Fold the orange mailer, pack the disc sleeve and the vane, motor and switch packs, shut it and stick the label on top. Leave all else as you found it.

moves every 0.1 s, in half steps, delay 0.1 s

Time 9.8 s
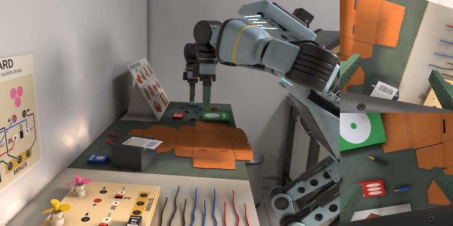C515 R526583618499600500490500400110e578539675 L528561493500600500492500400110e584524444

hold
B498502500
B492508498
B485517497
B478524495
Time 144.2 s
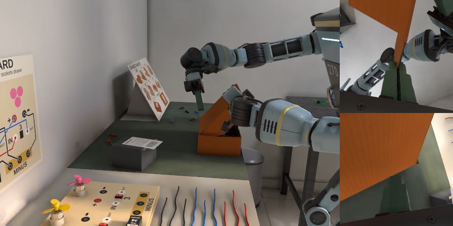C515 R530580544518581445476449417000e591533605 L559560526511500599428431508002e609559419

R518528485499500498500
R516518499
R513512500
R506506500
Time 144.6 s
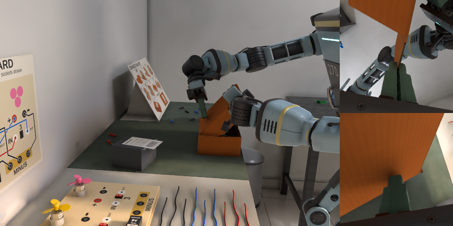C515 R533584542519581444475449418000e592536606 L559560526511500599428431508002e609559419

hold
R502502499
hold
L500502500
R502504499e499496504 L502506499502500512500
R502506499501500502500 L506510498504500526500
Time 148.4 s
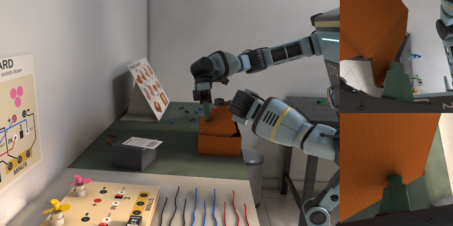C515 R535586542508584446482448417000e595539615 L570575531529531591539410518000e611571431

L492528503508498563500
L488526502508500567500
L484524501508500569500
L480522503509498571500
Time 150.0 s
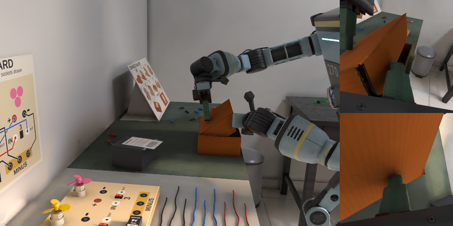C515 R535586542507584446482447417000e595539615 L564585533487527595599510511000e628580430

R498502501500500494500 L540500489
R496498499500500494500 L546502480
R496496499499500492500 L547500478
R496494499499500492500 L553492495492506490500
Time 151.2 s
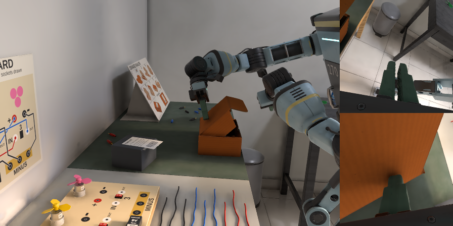C515 R534585542516582445477449417000e593537609 L597574539527562574593464495013e610572434

L552502504437530489540
L531524498438528510540e425448590
L506544494443526532540e427424571
L483558493458522550539e433408545
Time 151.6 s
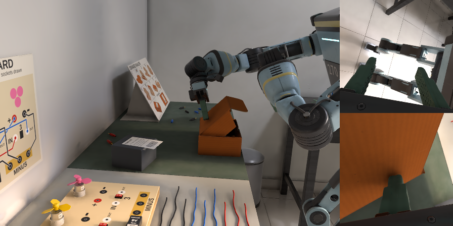C515 R534585542516582445477449417000e593537609 L608575540541587528591458497078e587558458

L464564493470518561500e448416534
L454566496482512565500e470450531
L449562500490508566500
L446556503499504566500
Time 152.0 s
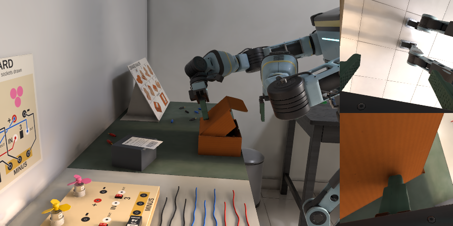C515 R534585542516582445477449417000e593537609 L601587539506600505599494492110e579546463

L442548504502502565500e496492520
L448536502504500556500e489472523
L454524501504498545500e484456527
L470512499503500527500e487466519
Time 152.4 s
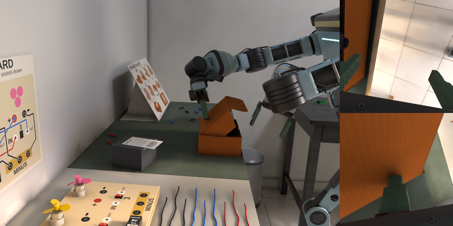C515 R534585542516582445477449417000e593537609 L589598540457590505590543490110e577541470

L489504499501500510500
hold
hold
L468506504499500504500
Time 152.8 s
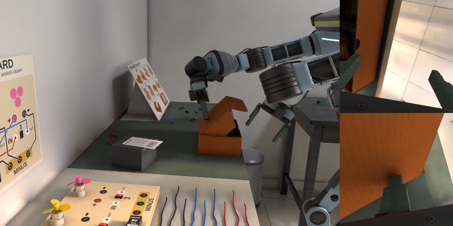C515 R534585542516582445477449417000e593537609 L586599539450586506586551491110e576539470

L435514507501500508500
L430532506501498504500
L443548506501500496500
L455556504
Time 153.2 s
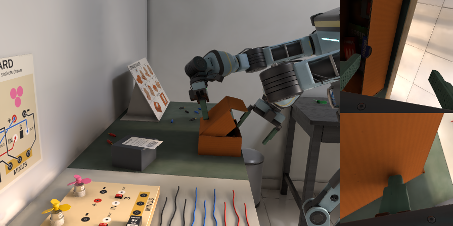C515 R534585542516582445477449417000e593537609 L574604541447585506584553491110e576539468

L465554503499500498500
L480542503
L490528501
L498514501
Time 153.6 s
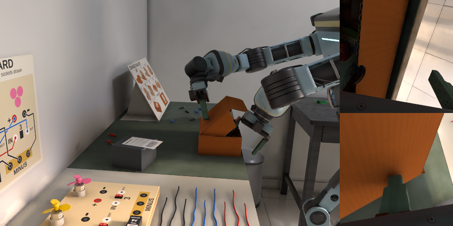C515 R534585542516582445477449417000e593537609 L568615541449586505585551491110e578543468

L500506500
L492506501501500502500
L482506502501500504500
L475506502501500504500
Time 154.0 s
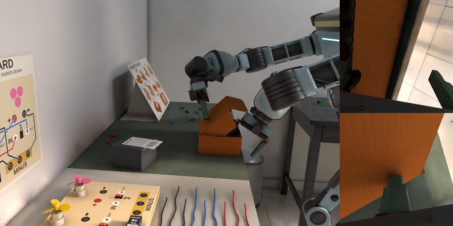C515 R534585542516582445477449417000e593537609 L566615541446584506584554491110e578543468

L475506502499500504500
L483506499
L494504500
hold
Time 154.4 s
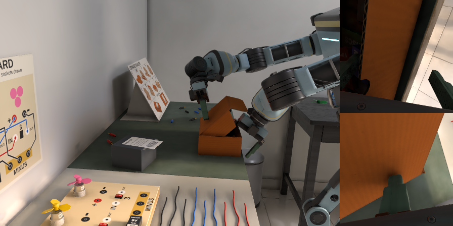C515 R534585542516582445477449417000e593537609 L563616542443582506582557491110e578543469

hold
L499494498
L506482498
R501500497 L518472498e493482498
L535468497
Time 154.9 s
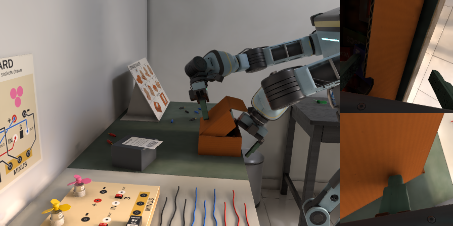C515 R534585542516582445477449417000e593537609 L563613542444583506582556491110e577541468

L543462496
R500502500 L547456495499500498500
L552456493
L559460493499500496500
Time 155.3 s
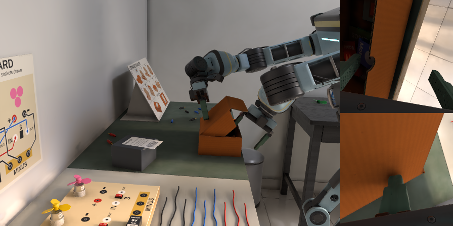C515 R534585541516582445477449417000e593537609 L571606541445583506583556491110e576539468

L569470492e496492520
L573478491502498493460e494480525
R502502499501500502500 L557482494512494479460e495486491
R504504499502500506500 L534482495524488465460e501498445
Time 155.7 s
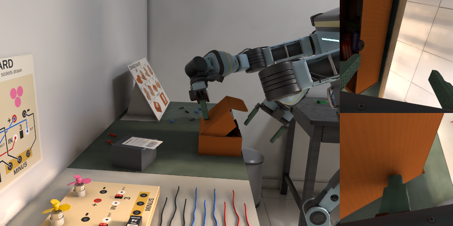C515 R534585541516582445477449417000e593538609 L586599539447585506584553492110e575537472

R504506499500500506500 L516484491530484458500e508504411
R504506499500500506500 L505480490534482455460e515502398
R506508500502498506500 L497476492535482453460e522500394
R506510500502498506500 L491474492537482452460e529502396
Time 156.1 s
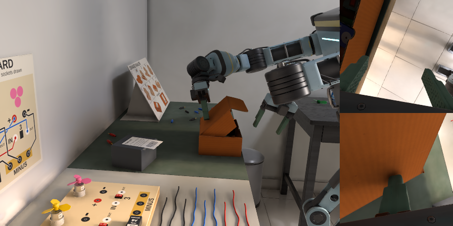C515 R535585541511583445480448417000e594538613 L591594538476594523597522513072e578537450

R504508499502500506500 L486472490535482454460e533500403
R504508499501500504500 L484472489535482454460e536500412
R502506499501500504500 L482468489535482454465
R502506499 L479468488535482454500
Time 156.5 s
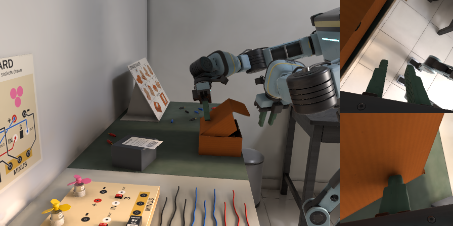C515 R535586541508584446482448417000e595539615 L588588535503588547595483527014e586537431

R502506499501500502500 L477466489535480454500
L473464488535480454500
L470464487536480456500
L470464487538480456500
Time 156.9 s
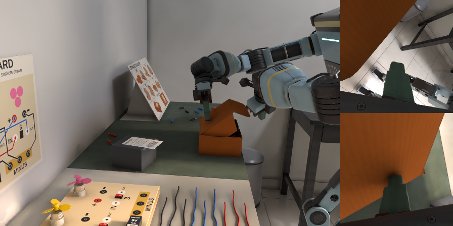C515 R535586541507584446483448417000e595539615 L582580532521568570578445530000e595539420

L468466485536482456500
L464470487535482459500
L463482491529486467500
L468498498520492483500
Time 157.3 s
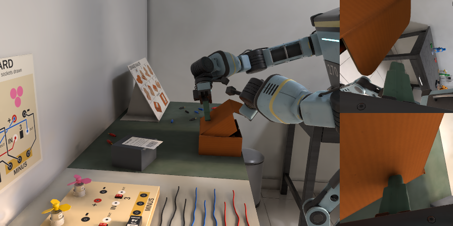C515 R535586541507584446483448417000e595539615 L575574529526540588553418522000e602546416

L476522510513496508500
L485542520509498535500
L489540516508500554500
L487530506507500565500
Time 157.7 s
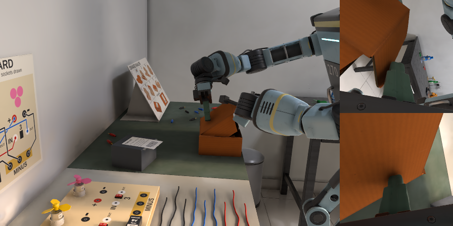C515 R536586541507584446483448417000e595540615 L570579531519534592563424515000e604552418

L484524501508498569500
L482522502508498569500
L478518503508498567500e522516495
L475514502508498567500
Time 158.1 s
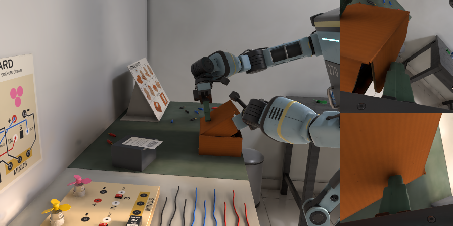C515 R536586541507584446483448416000e595539615 L567584532501534594593464512000e609556417

L477510501507500565500
L480508503507500559500
L486502503504498537500
hold
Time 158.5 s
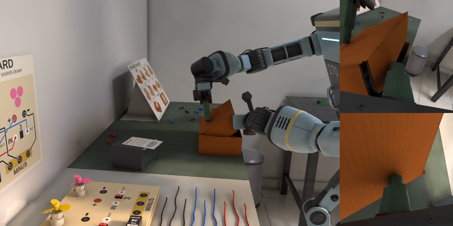C515 R535586541507584446483448417000e595539615 L563586532487527595599507511000e614562418

L496498501
hold
L498502501500500500500
R504510501501500502500 L500510500503500508500
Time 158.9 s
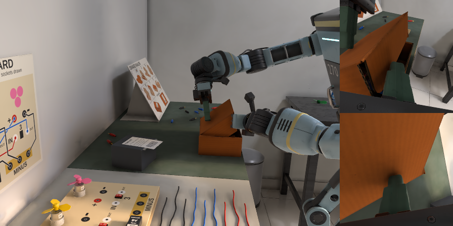C515 R535586541507584446483448417000e595539615 L563586532486527595599510512000e614562418

R508516499500500506500 L504518501503500514500
R508518499501500508500 L504520501501500516500
R508518499503500509500 L503520501501500516500
R508518499503500508500 L503518501503500514500
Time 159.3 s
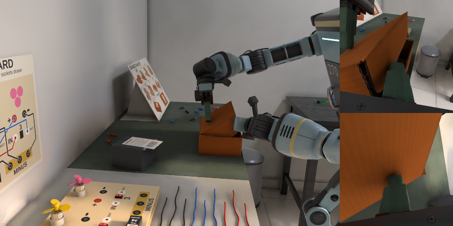C515 R536587541502584446485447417000e596541619 L564590532483524596597520512000e618566419

R506518500502498506500 L504514501503500508500
R506518498502498506500 L506510500502500499500
R504518499503500508500 L508508499500500494500
R504520499503500508500 L513500496
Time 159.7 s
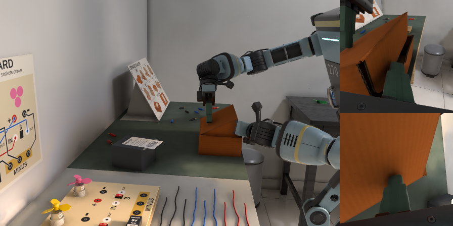C515 R537588541497584446489446416000e597542621 L565593532483523596596524512000e621568420

R504522499503500508500 L518490490
R504522499503500509500e506504513 L522484478
R502522499502500512500 L527478461
R500516500501500510500 L529472440
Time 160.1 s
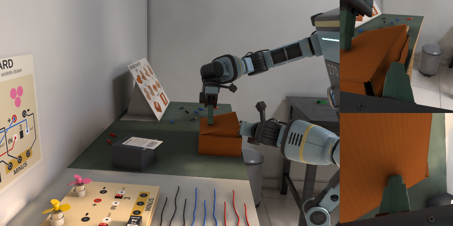C515 R538590541493585447492447416000e598543623 L569591530483523596597523512000e623566416

R500514500501500510500 L523470429
R500510500502500506500 L514480453
L506494485
R498506501
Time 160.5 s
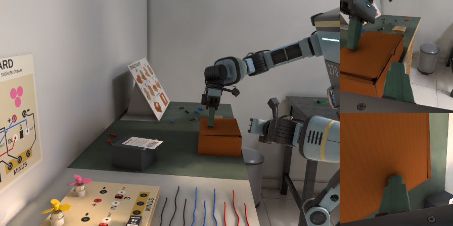C515 R538592541487584448496447415000e599543625 L574586518483523596597523512000e631559406

hold
L498500501
hold
L497502499
L497502499
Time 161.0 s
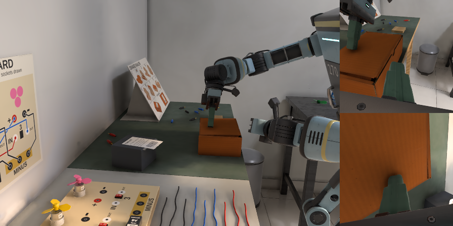C515 R538592541487584448496447415000e599543624 L574586517483523596597522512000e631559406

hold
hold
R496494501 L480486492497498491532
R500482500 L461472484496496480500
R528474497 L444468477502488468500
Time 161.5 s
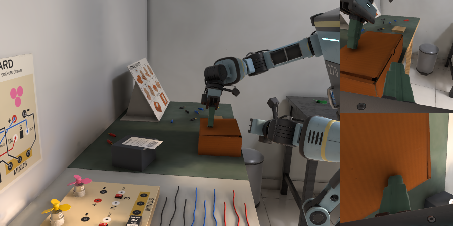C515 R538592541487584448495447415000e599543624 L572585517483524596597520512000e629558406

R561480492 L436476473510480454500
R575492492 L432480472515472451500
R569506492e518504530 L429484471515468451500
R542524494499500504500 L429490471516466453500
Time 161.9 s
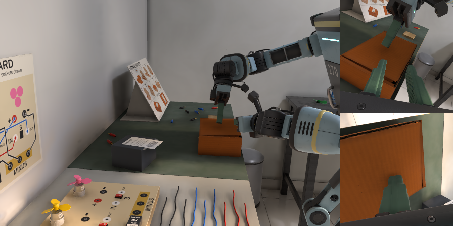C515 R550588540487584448495447415000e603543632 L557579510475524594595485529032e623553405

R516534497501500508500 L425494470518464454500
R504532501502500506500 L427502470520462458500
R498518501 L427502470520460460500
L429508471523458463500
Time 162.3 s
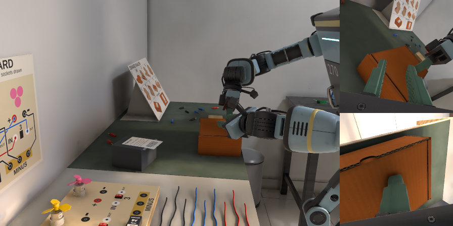C515 R554593539483584448498447415000e605545633 L541577504458522588573451547032e620551406

R498510501 L427512471526456464500
R498492501 L430518473527456466500
R498470501 L432518472528456470500
R490442501 L436522473532456475500
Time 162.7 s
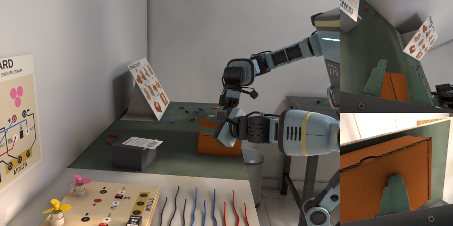C515 R554592539483584449497448415000e604544633 L526580497437520575540425553032e617552408

R482428502 L439528476537456477500
R488452502 L443532481539456479500
L446534484542458480500
L453536486543462484500
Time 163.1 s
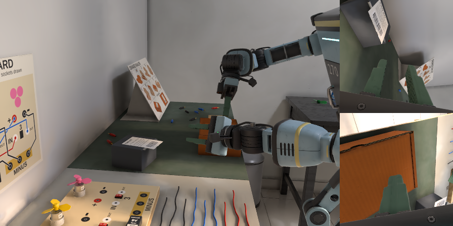C515 R551581539483584449498448415000e602540633 L514585493420514558513410540032e618562415

L458538489544464485500
L466536494539470483500
L475526500528478484500
L484512501516488492500
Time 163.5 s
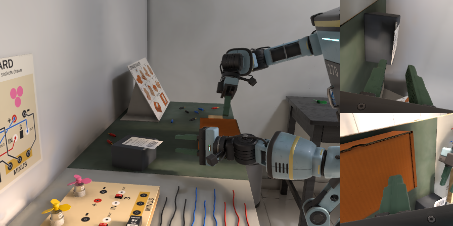C515 R551581540483584449498448415000e602540633 L505594490408510538493401508032e622579434

hold
hold
hold
hold
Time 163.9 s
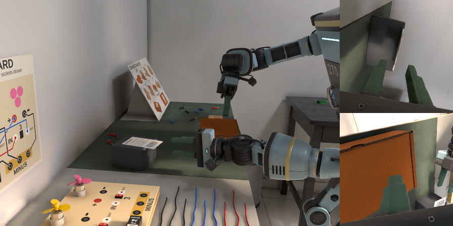C515 R551581540483584449498448415000e602540633 L503595490407510535491401504032e622580436

hold
L503500501
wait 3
L468502513
L439504525500500500496
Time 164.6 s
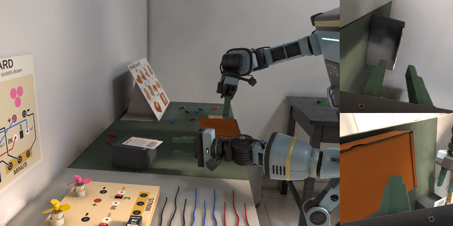C515 R551581540483584449498448415000e602540633 L504595491407510535491401504032e622580436

R498500501 L434504528
L447504524499500498496
L466500513
L483500506
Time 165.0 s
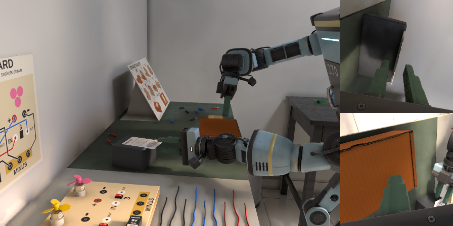C515 R551581540483584449498448415000e602540633 L490595496407510535490401504024e610578447

L492502503
hold
hold
L500498500500500500476
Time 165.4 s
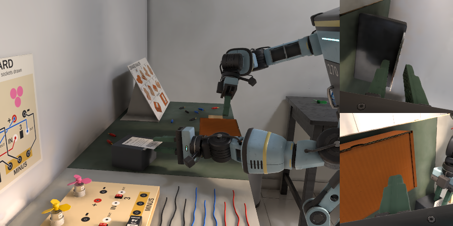C515 R551581540483584449498448415000e602540633 L488596496407511535490401504024e609578448

hold
L500500500
hold
L502500499
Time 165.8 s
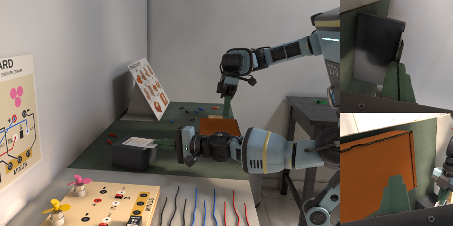C515 R551580540483584449498448415000e602540633 L488595496407510535490401504000e609578448

L503486497
L507466496
L523446488
L537440485
